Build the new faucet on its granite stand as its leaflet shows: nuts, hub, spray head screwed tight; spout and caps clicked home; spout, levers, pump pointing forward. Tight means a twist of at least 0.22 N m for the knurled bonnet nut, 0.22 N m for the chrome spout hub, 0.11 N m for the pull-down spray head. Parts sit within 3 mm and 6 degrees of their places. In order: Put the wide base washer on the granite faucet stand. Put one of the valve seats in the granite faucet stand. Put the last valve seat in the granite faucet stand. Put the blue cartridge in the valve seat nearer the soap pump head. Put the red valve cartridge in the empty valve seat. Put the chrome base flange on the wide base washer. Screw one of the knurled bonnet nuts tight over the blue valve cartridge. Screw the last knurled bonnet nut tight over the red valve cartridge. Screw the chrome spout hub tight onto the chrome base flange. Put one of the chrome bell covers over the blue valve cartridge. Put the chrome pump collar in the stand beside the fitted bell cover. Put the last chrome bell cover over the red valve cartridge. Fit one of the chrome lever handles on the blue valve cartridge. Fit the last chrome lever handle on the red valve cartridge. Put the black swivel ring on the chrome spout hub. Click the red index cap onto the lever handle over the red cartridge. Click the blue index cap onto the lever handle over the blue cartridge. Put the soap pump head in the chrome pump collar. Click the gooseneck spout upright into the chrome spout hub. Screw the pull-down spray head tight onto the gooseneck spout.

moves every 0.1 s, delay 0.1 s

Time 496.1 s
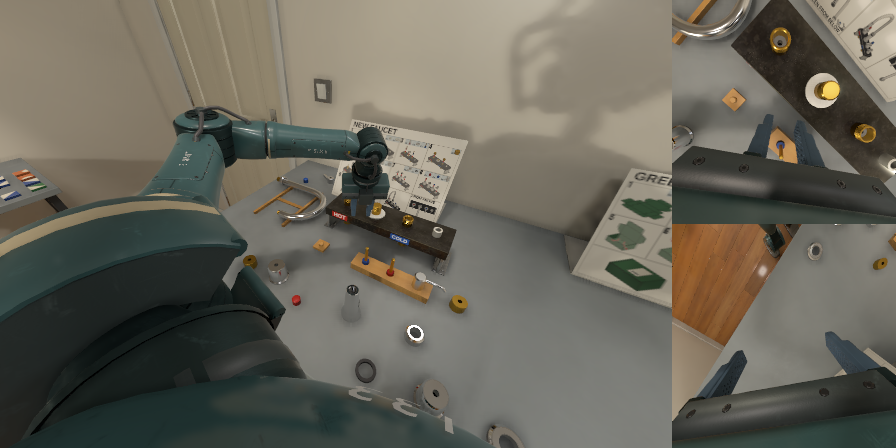C541 R620542237500600501470499595110e605510167 L513605375501598522600501493031e440541347 E547540

L507514459487530503500
L506517466489527504500
L503517478492519504500
L502514489495512503500e509501502
L500511496497506501500e505500501
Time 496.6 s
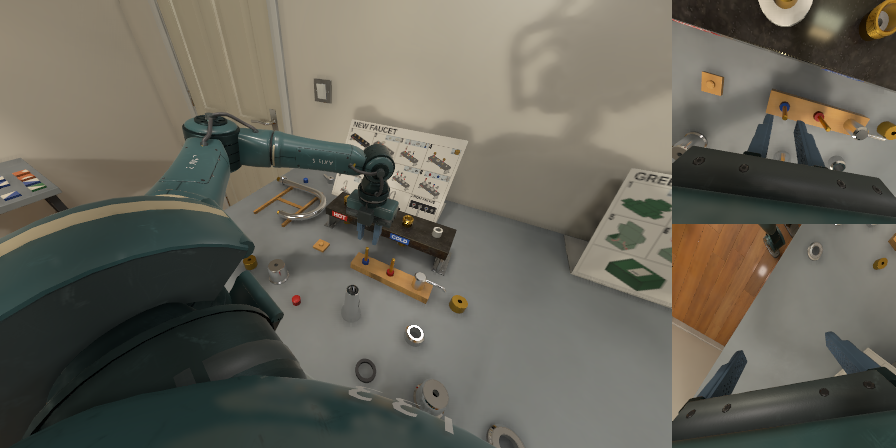C541 R620542237500600501470499595110e604510167 L516612358500600502587501450031e442543348 E547540

L500507499
hold
hold
hold
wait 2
L500509500
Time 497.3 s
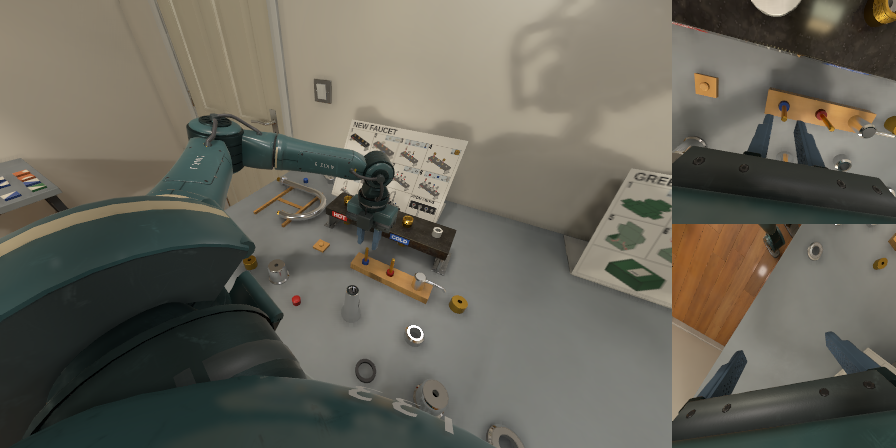C541 R620542237500600501470499595110e604510167 L516615358500600500585500447031e443544348 E547540

L500518500
L500522500
L500521500
L500516500
L500511500
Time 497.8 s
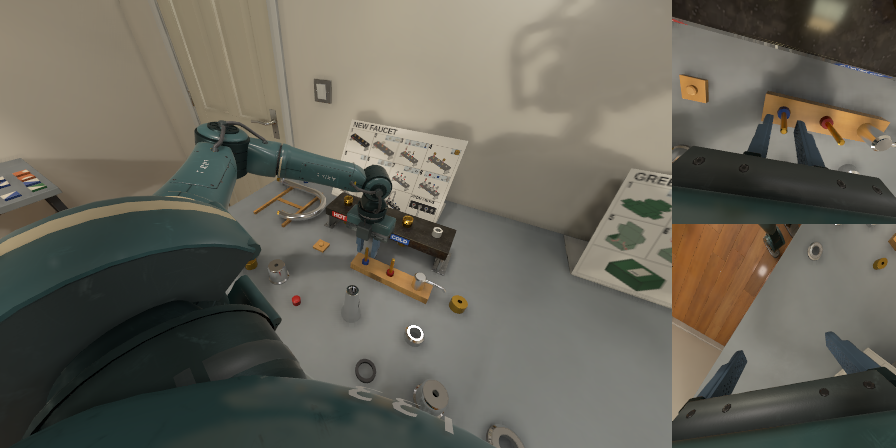C541 R620542237500600501470499595110e604510167 L516624357500600500585500447031e444546348 E547540

L500505500500500500500
hold
hold
L500500500500500500492
hold
L500500500500500500492
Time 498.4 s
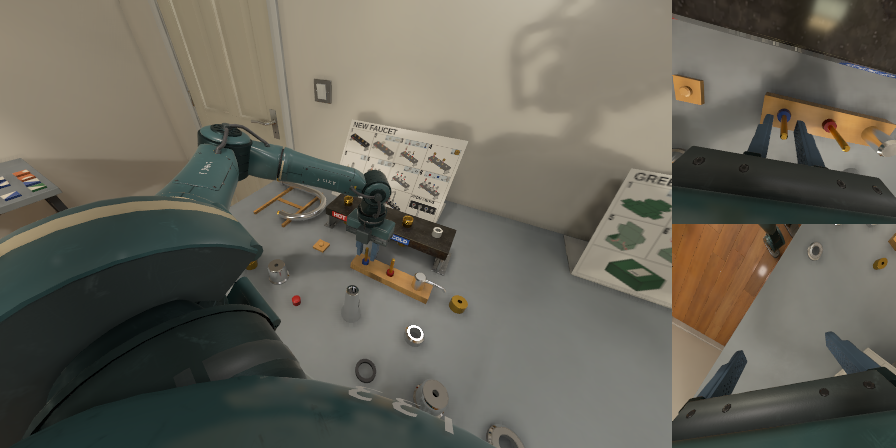C541 R620542237500600501470499595110e604510167 L516626357500600500585500447027e445547348 E547540

L500500500500500500492
L500500500500500500492
L500500500500500500494
L500500500500500500496
hold
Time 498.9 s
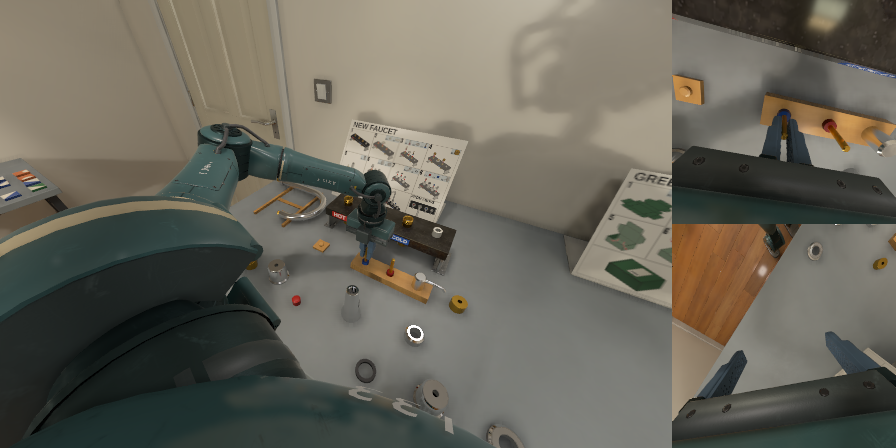C541 R620542237500600501470499595110e604510167 L516626357500600500585500447009e445547348 E547540

L500500500500500500497
hold
L500500500500500500497
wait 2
L500486500
L503471502
L512461508
L523460515
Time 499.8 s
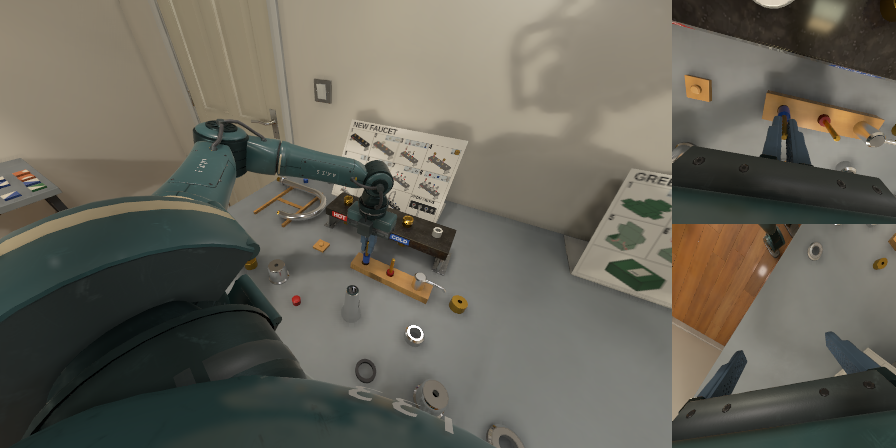C541 R620542237500600501470499595110e605510167 L517618358500600500585500447008e444546348 E547540

L531461521e531485504
L535463524e537484503
L537465526
L538469526
L538473526
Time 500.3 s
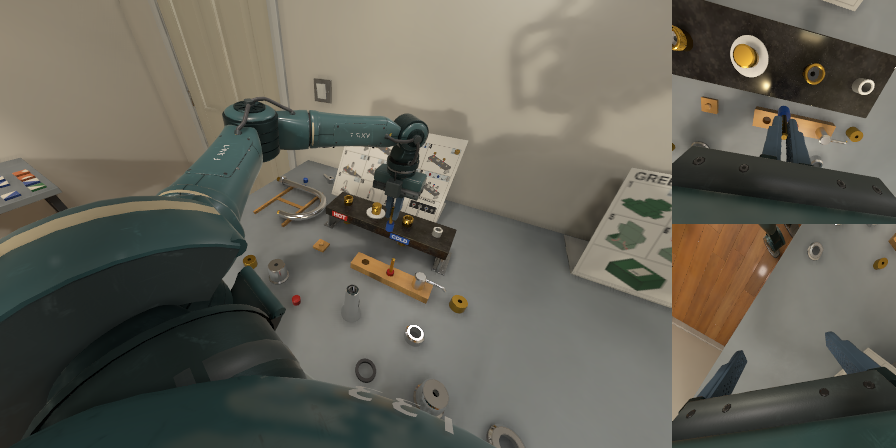C541 R620541237500600501470499595110e604510167 L533598370500600500585500447008e459538350 E547540

L536479524
L525493517
L515505511
L505510505
L501508502
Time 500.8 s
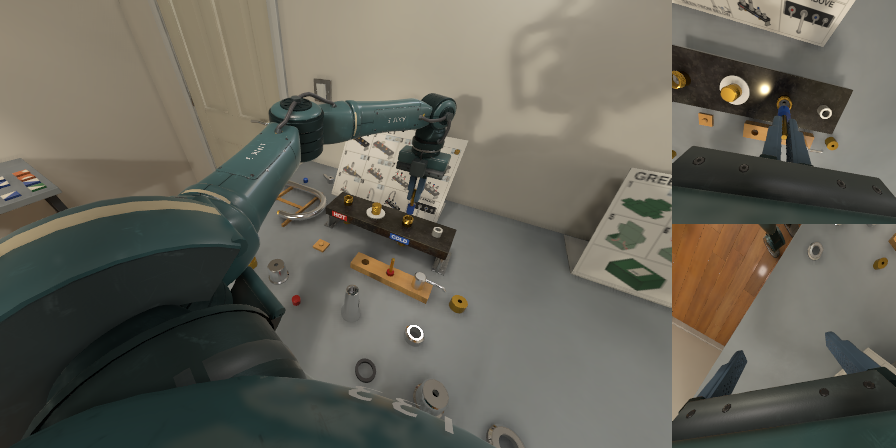C541 R620541237500600501470499595110e604510167 L547593379500600500585500447008e479537347 E547540

L500505500
hold
L500500500
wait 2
L500505500
L500510500
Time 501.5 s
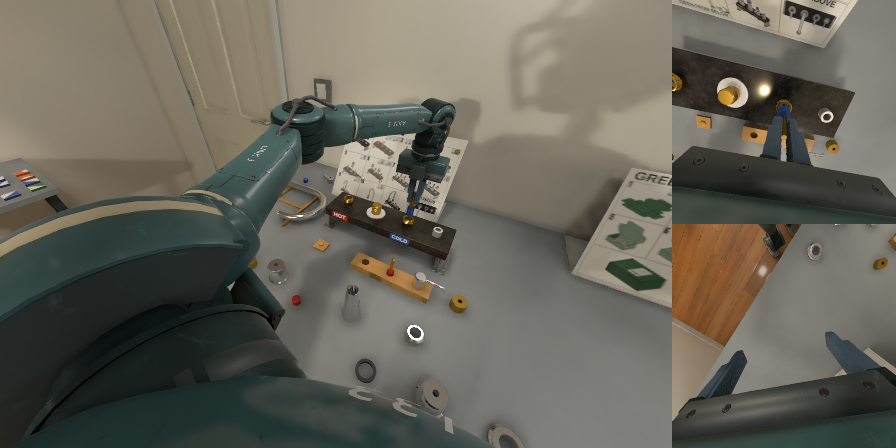C541 R620541237500600501470499595110e604510167 L547595380500600500585500447008e479538347 E547540

L500512500
L500510500
L500509500
L500508500
L500505500
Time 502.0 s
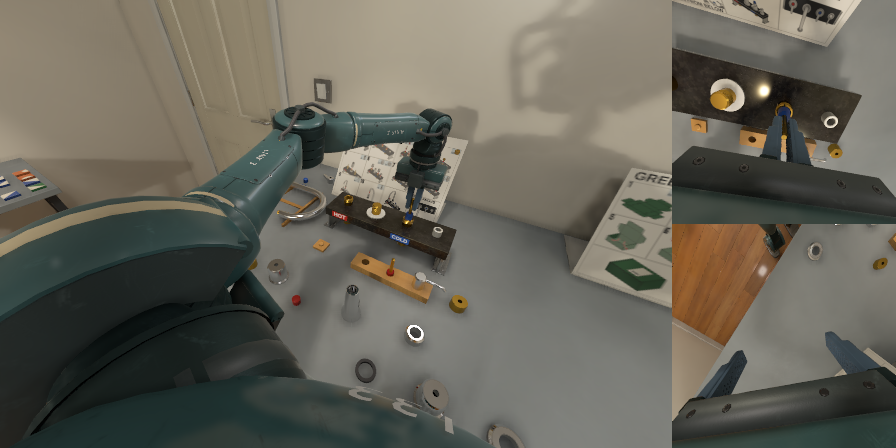C541 R620541237500600501470499595110e604510167 L547601380500600500585500447008e479540347 E547540

hold
hold
L500501500500500500523
hold
hold
hold
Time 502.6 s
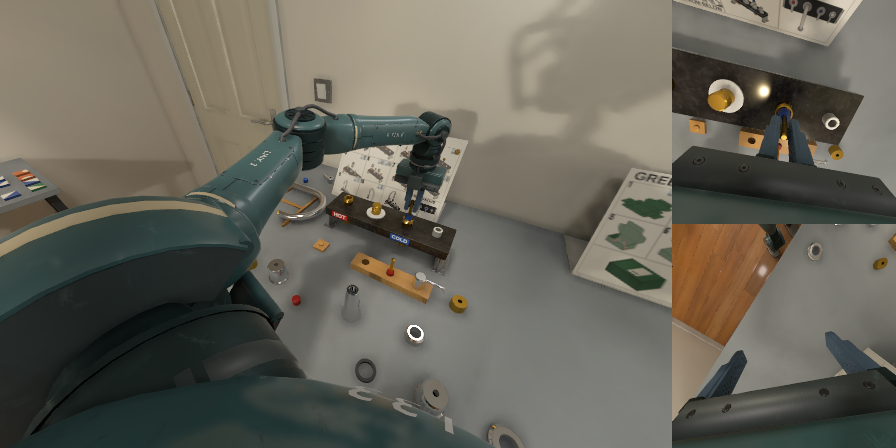C541 R620541237500600501470499595110e604510167 L547602380500600500585500447018e479541347 E547540

hold
hold
L500497500
L500486500
L500474499
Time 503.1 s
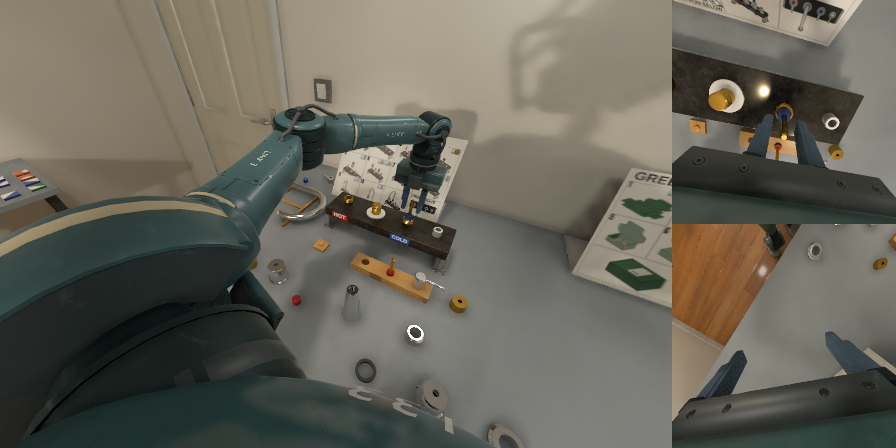C541 R620541237500600501470499595110e604510167 L547601380500600500585500447031e479541347 E547540

L496473492
L492482484
L485499471
L480514460e467499505
L477524454
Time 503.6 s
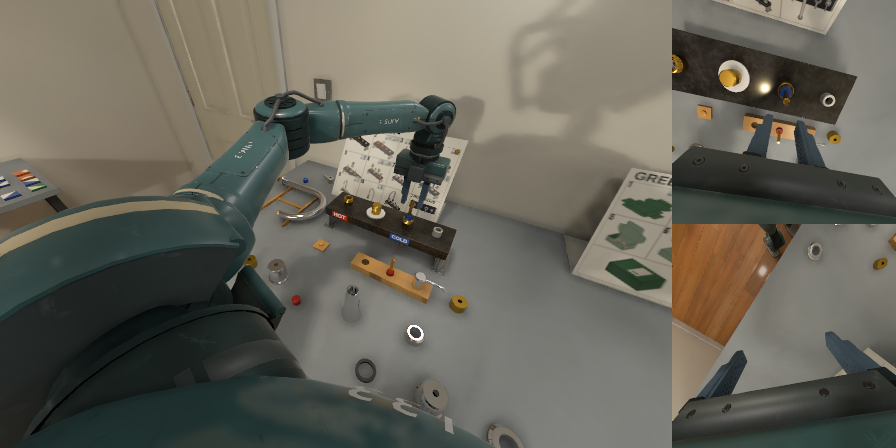C541 R620542237500600501470499595110e604510167 L543593370500600501585500447031e473536348 E547540

L478528455
L480532459
L483533465
L488529477
L494522488
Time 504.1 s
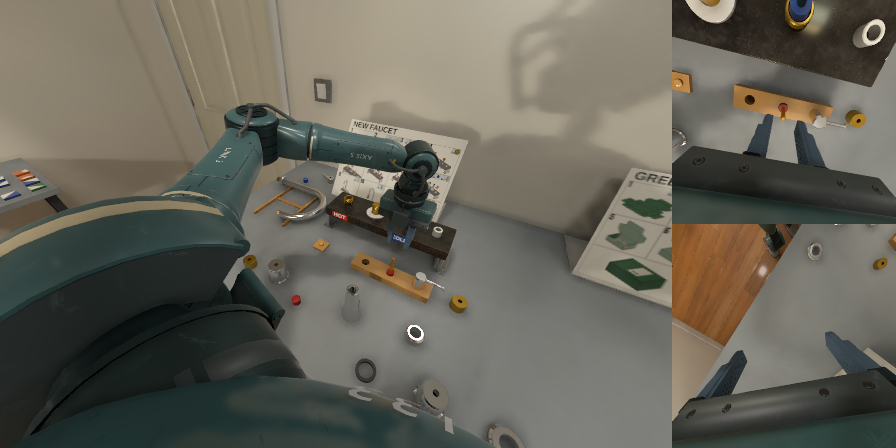C541 R620541237500600501470499595110e604510167 L533609349500600501585500447031e459540350 E547540

L498515496
L499509499
L500504500
L500501500
hold
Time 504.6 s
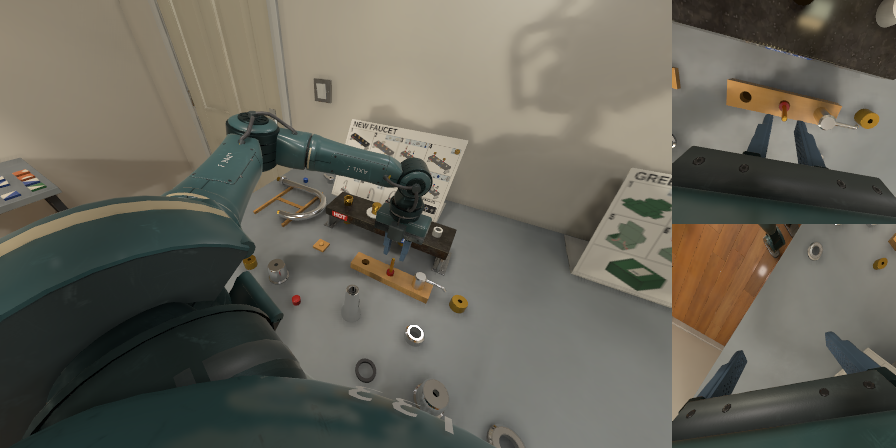C541 R620541237500600501470499595110e604510167 L532614348500600500585500447031e458543350 E547540

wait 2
L500509500
L500519500
L500523500
L501520500499500500500
L501515500
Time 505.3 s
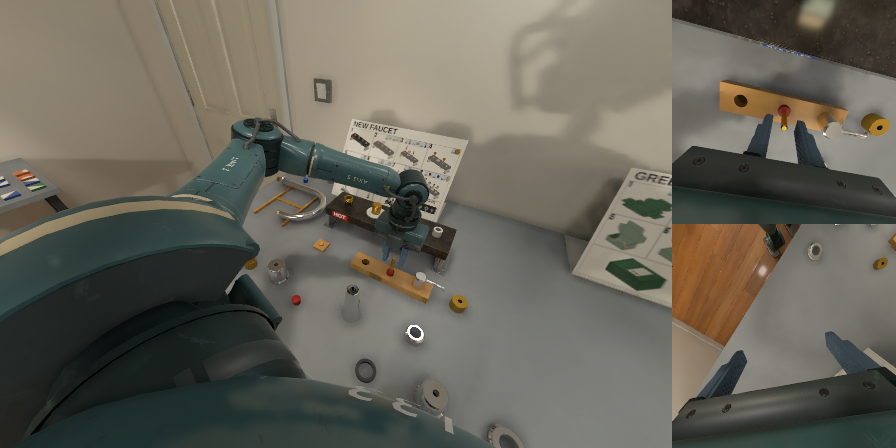C541 R620541237500600501470499595110e604510167 L532621348500600500585500447031e459545350 E547540

L500511500
hold
hold
hold
L500500499500500500492
hold
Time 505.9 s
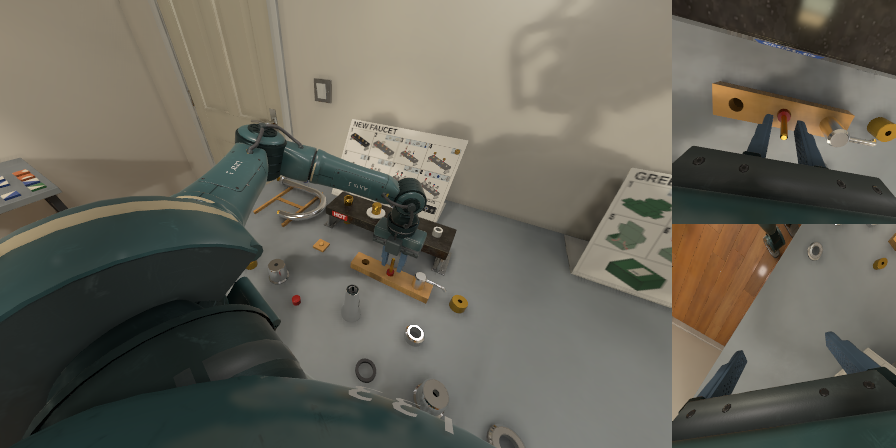C541 R620541237500600501470499595110e604510167 L532625348500600499585500447031e460548350 E547540

L500500500500500500492
L500500500500500500492
L500500500500500500492
L500500500500500500494
L500500500500500500495
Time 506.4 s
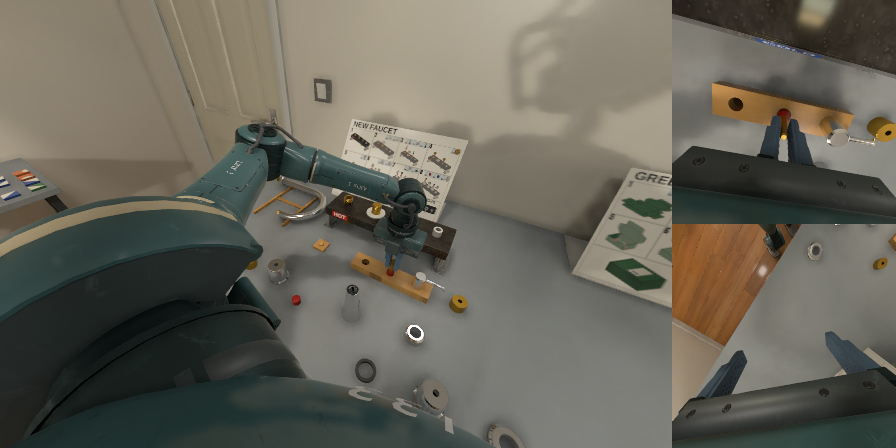C541 R620541237500600501470499595110e604510167 L532625347500600499585500447012e460548350 E547540

hold
hold
L500500500500500500497
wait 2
L500486500
L499471503
Re500500500 L494461514e489482500
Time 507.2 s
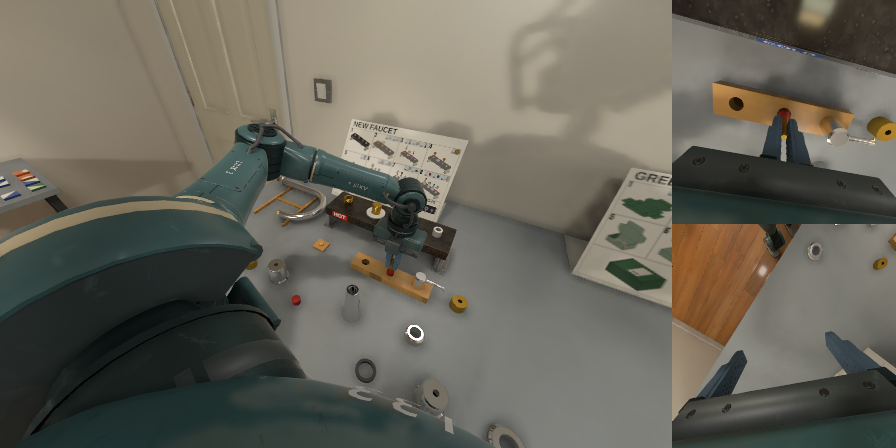C541 R620541237500600501470499595110e604510167 L531623347500600499585500447008e460547350 E547540

L488461526
L483464537
L481470543
L479475545
L478477547
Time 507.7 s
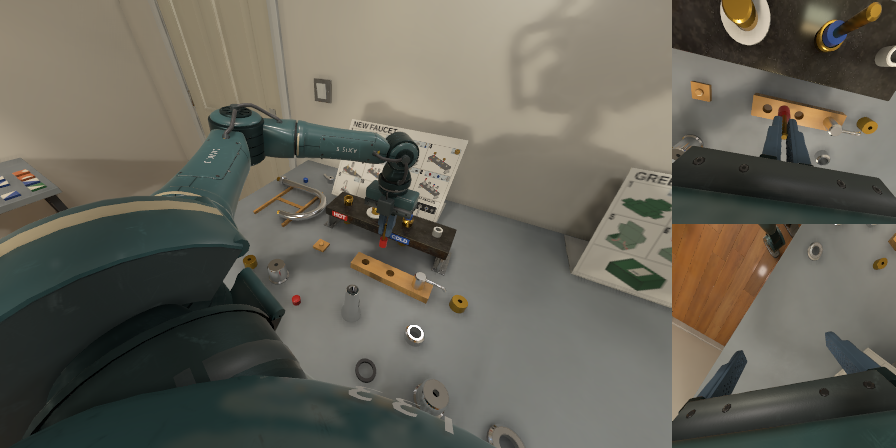C541 R620541237500600501470499595110e604510167 L525605362500600499585500447008e452540349 E547540

L478480548
L478481548
L478483548
L477485549e506494500
L479489548e513493501
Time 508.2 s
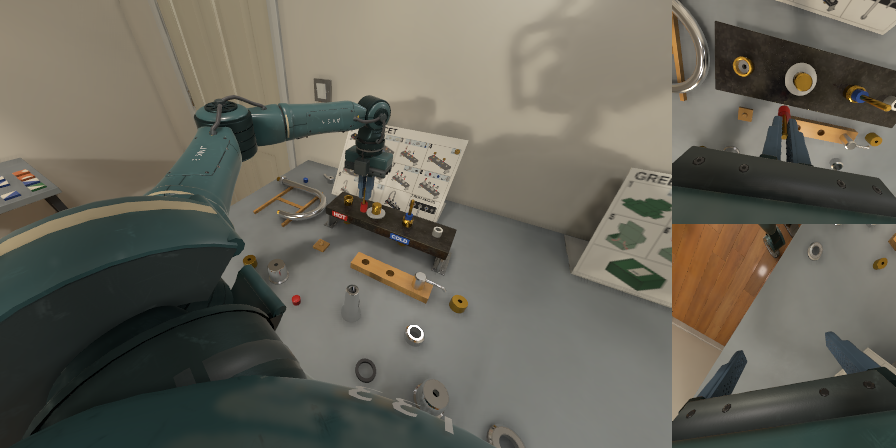C541 R620541237500600501470499595110e604510167 L513594387500600499585500447008e449538349 E547540

L481494544e516497501
L486502531
L492509517
L498510507
L500508502
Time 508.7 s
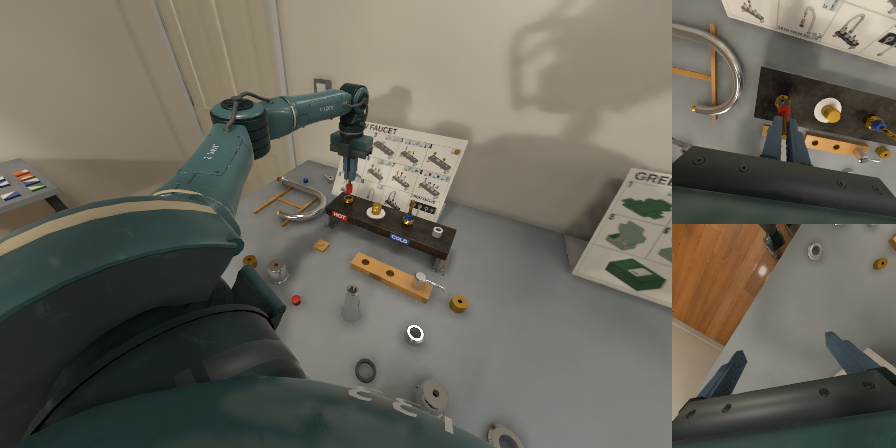C541 R620542237500600501470499595110e604510167 L504593405500600499585500447008e455538349 E547540

L500505500
hold
L500500500
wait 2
L501505500
L501510500
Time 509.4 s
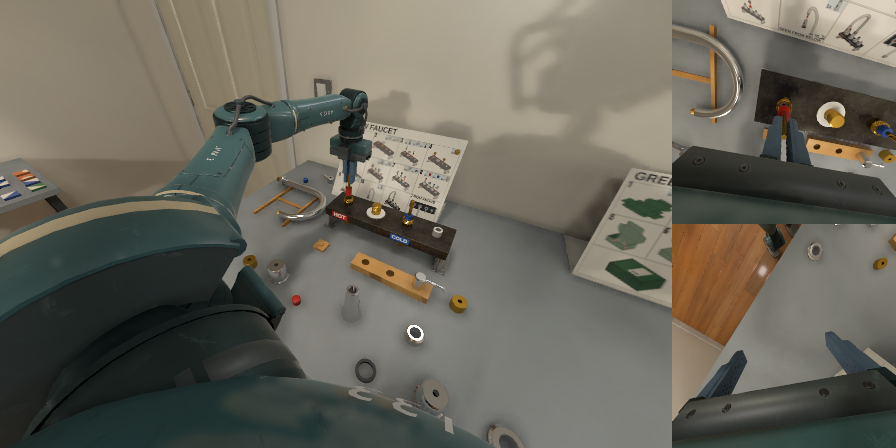C541 R620542237500600501470499595110e604510167 L504595406499600500585500447008e456538349 E547540

L500512500
L500510500
L500509500
L500509500
hold
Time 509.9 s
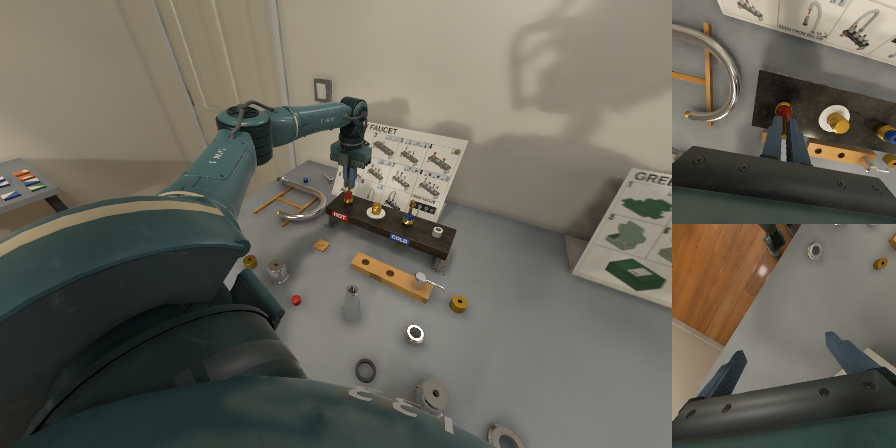C541 R620541237500600501470499595110e604510167 L505600406499600500585500447008e456540350 E547540

L500502500
hold
hold
L500501500500500500523
hold
hold
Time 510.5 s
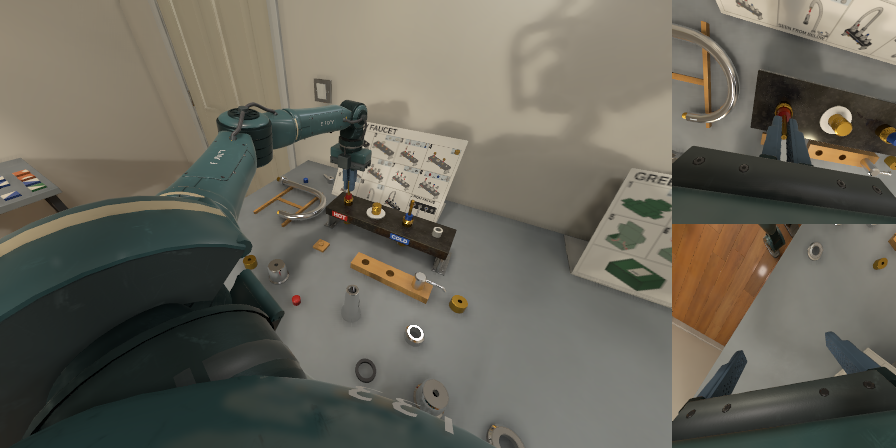C541 R620542237500600501470499595110e604510167 L504602406499600500585500447013e456541350 E547540

hold
hold
hold
L500492500
L500479500
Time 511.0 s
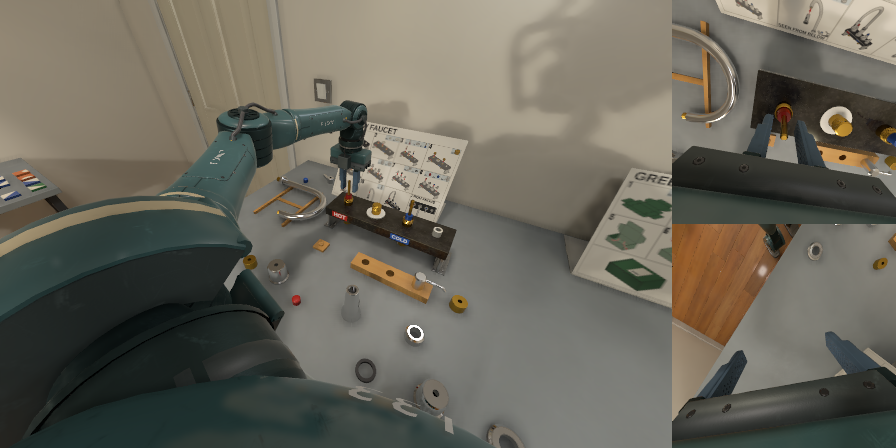C541 R620542237500600501470499595110e604510167 L504602406499600500585500447031e456541350 E547540

L502472495
L506475487
L511484474500500500540
L517495460500500500540
L520503450500500500540
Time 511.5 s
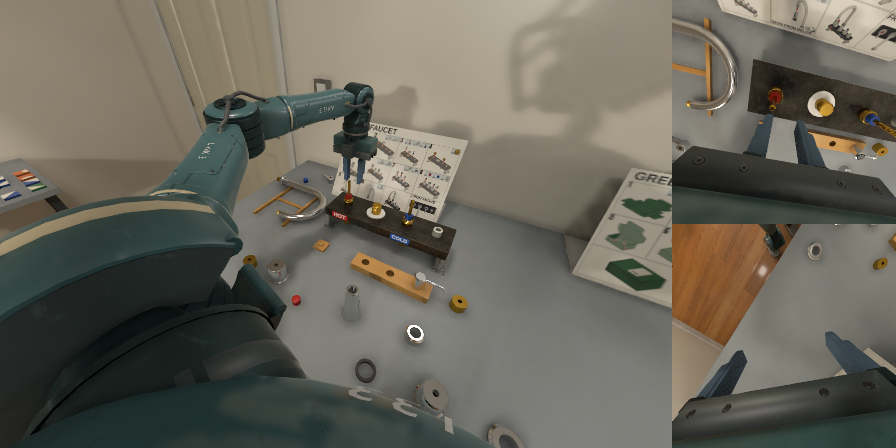C541 R620542237500600501470499595110e604510167 L508591398500600500585500447031e453537349 E547540

L522508448499500500540
L522511448499500500540
L522513447499500500537e501498500
L522512448e503497500
L522512449e508500501
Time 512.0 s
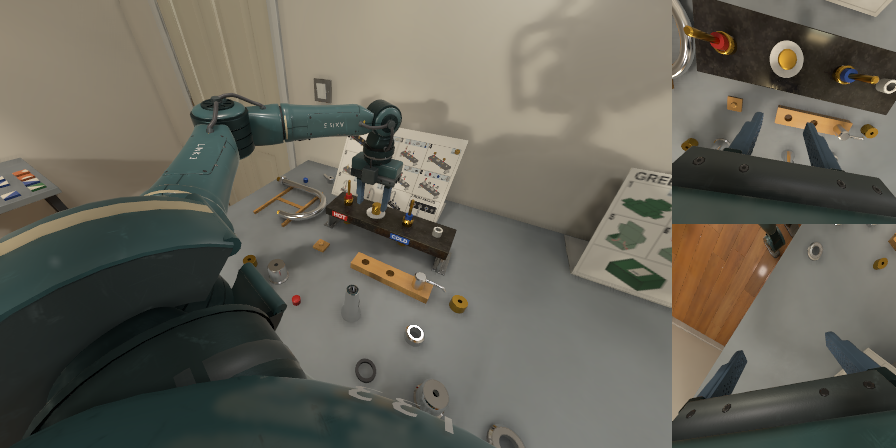C541 R620541237500600501470499595110e604510167 L519595371500600500585500447062e448537348 E547540

L521513449
L521513448
L522512448
L522512448
L522512449
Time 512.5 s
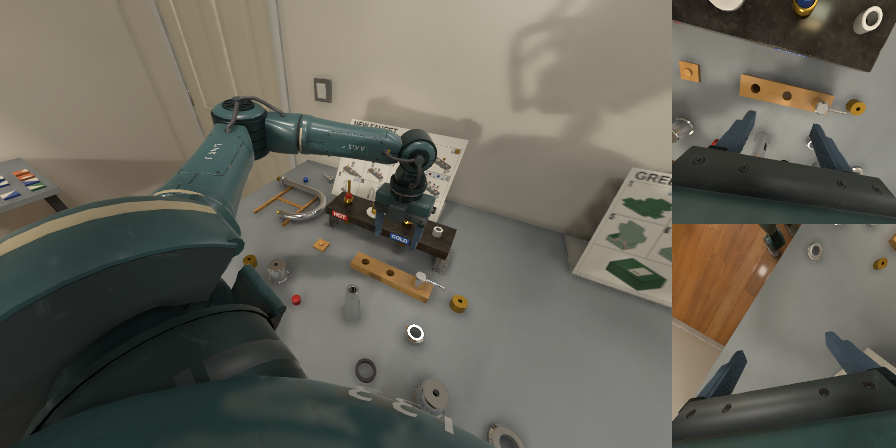C541 R620541237500600501470499595110e604510167 L531601344500600500585500447076e455537349 E547540

L522512449
L522512448e537499497
L521512449e539502495
L521512450e542503492
L522513448
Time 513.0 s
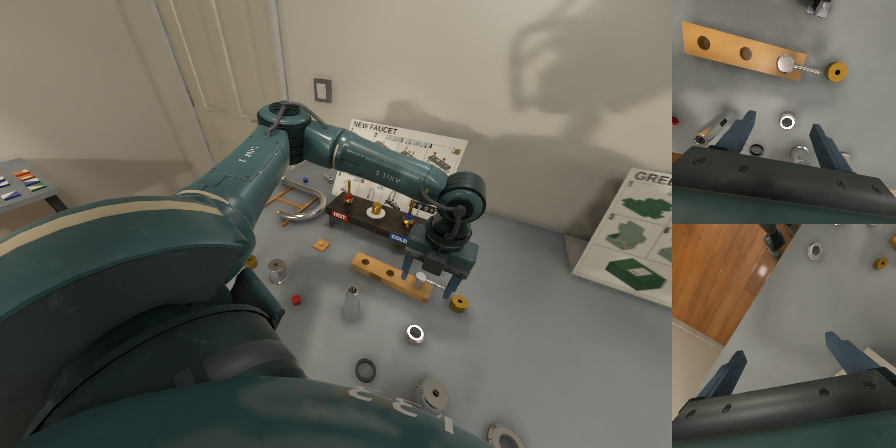C541 R620541237500600501470499595110e604510167 L542608318500600499585500447076e473539349 E547540

L522513448
L521511449
L521512449
L522512449
L522514449
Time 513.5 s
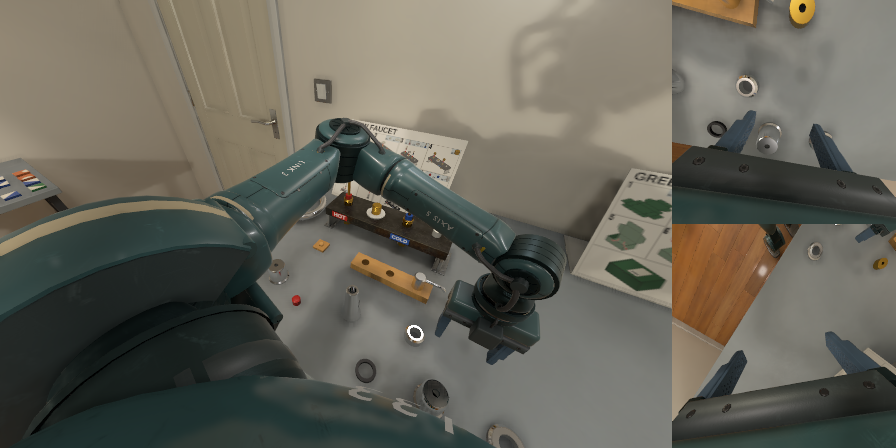C541 R620542237500600501470499595110e604510167 L554615291500600499585500447076e497543341 E547540

L521515450
L520518452
L518520456
L514521465
L509519480
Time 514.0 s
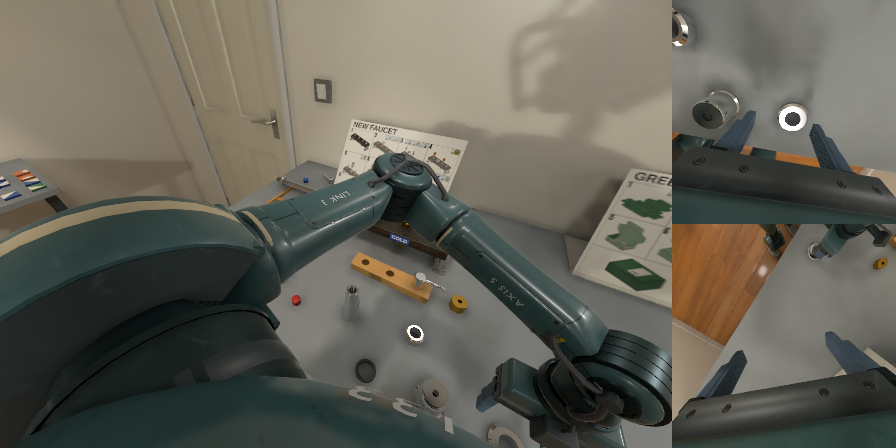C541 R620542237500600501470499595110e604510167 L564624266499600499585500447076e517550324 E547540

L504515491
L501510497
L500505500
hold
L500501500
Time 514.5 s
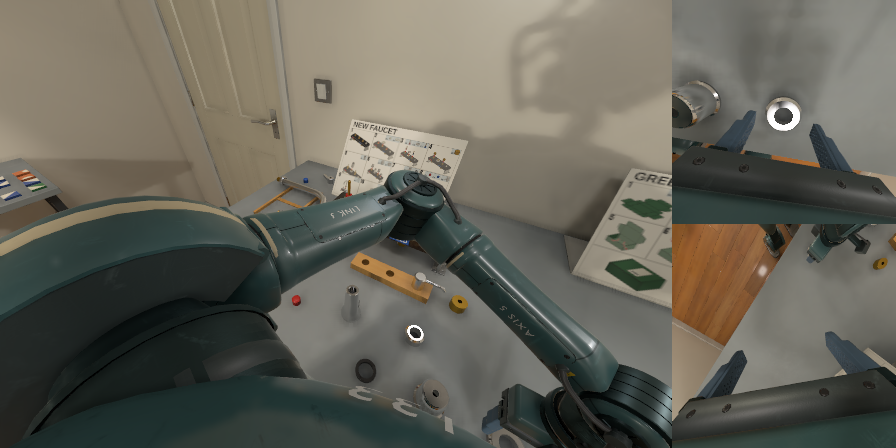C541 R620542237500600501470499595110e604510167 L566630262500600499585500447076e521555319 E547540

hold
L500500500
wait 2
L500509500e502502497
L500518501501500500500
L500519501
L500513500
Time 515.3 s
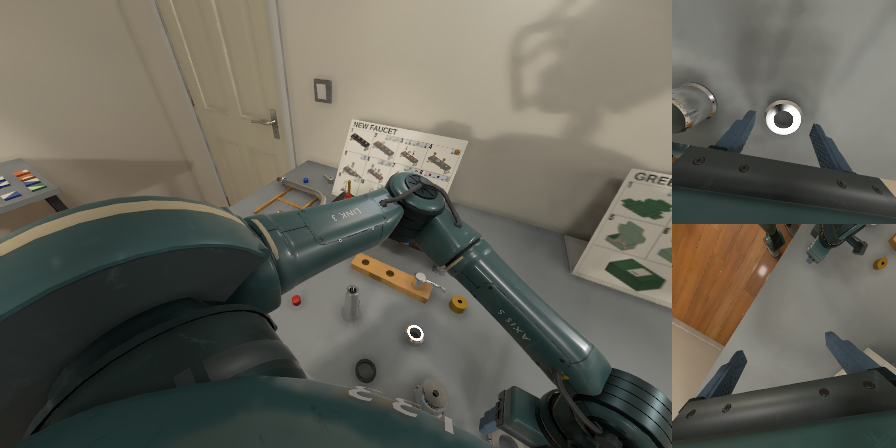C541 R620542237500600501470499595110e604510167 L566634262500600500585500447076e521556318 E547540

L500506500
hold
hold
L500500500500500500492
hold
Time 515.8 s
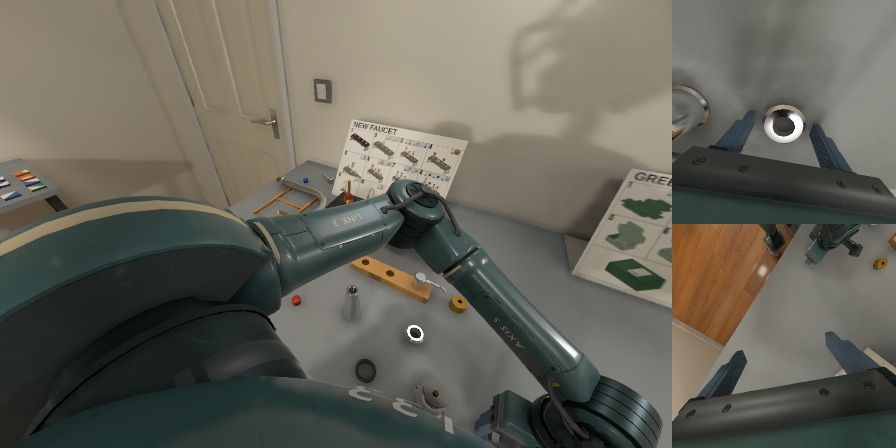C541 R620542237500600501470499595110e604510167 L566637262500600500585500447076e522558318 E547540

L500500500500500500492
hold
L500500500500500500492
hold
L500500500500500500492
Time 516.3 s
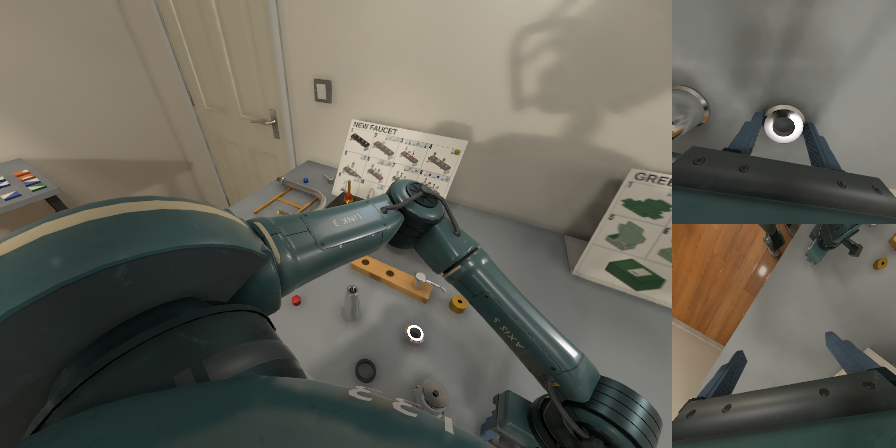C541 R620542237500600501470499595110e604510167 L566637262500600500585500447056e522558318 E547540

hold
hold
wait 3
L498489507500496500500
L495478516500492500500
L491474531500488500500
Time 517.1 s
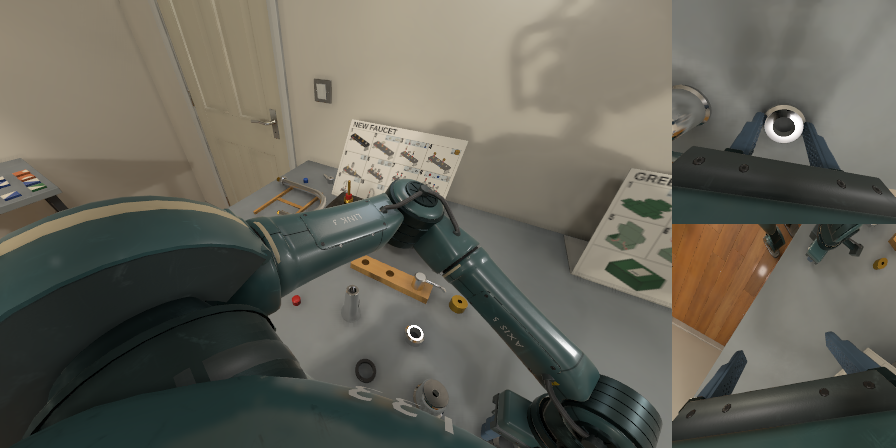C541 R620542237500600501470499595110e604510167 L565636263500600500586500449055e521557319 E547540

L487476542500485500500
L486479549500483500500
L485482549500483500500
L485483550500483501500
L485484550500483501500
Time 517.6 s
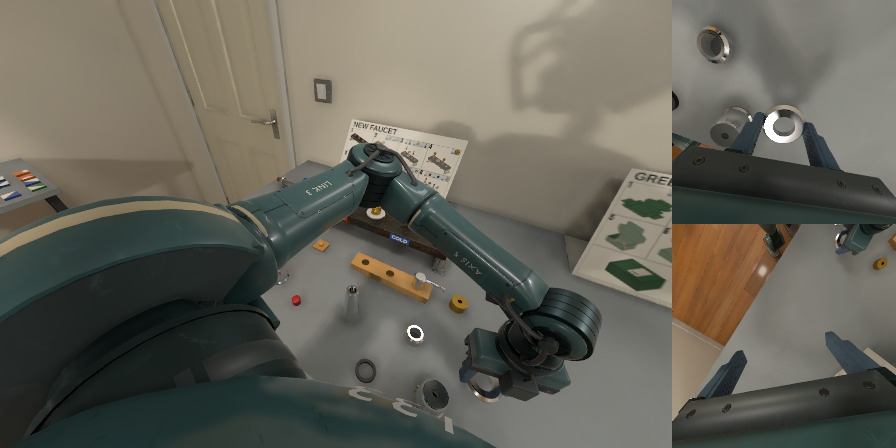C541 R620542237500600501470499595110e604510167 L559624284501600500596499473055e506549334 E547540

L485485551500483500500e463487522
L484485551501484500500e463487518
L484485551501483500500e464490515
L485485551500483501500e463490513
L485485550500483500500
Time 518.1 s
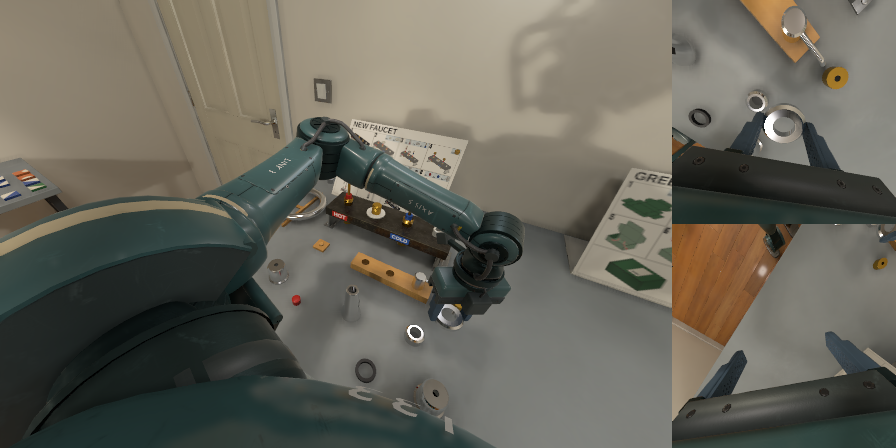C541 R620542237500600501470499595110e604510167 L551616311500600500600500504055e486543345 E547540

L485485551500483500500
L485484551500483500500
L485485550500484501500
L485485550501484501500
L485485551501483500500
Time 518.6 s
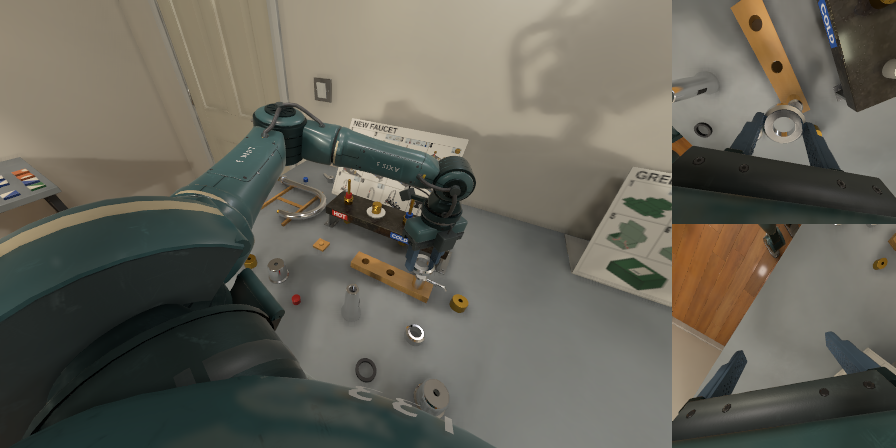C541 R620541237500600501470499595110e604510167 L543607337500600500594500534055e470539349 E547540

L485485550500483500500
L485485550500483500500
L485485550501483500500e491493500
L485486551501483500500
L484488552501483500500
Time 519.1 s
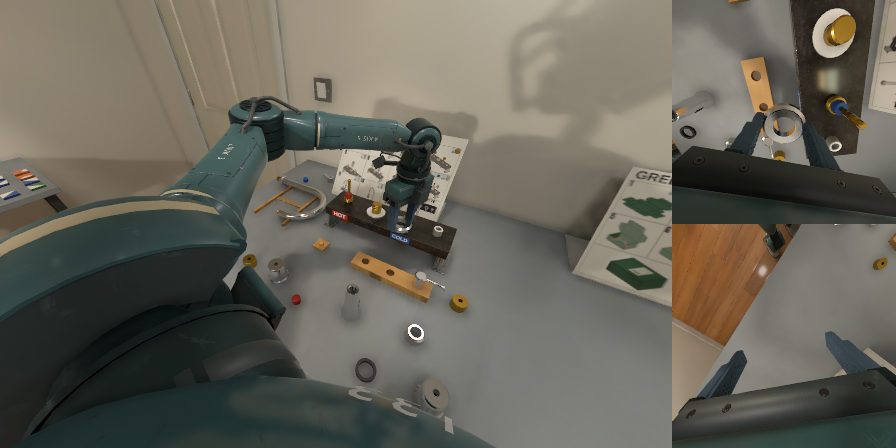C541 R620541237500600501470499595110e604510167 L535600364500600500579500561055e462537349 E547540

L484493550500484500500
L486499547500484501500
L488506542500486501500
L492512528501490500500
L496514513501493500500
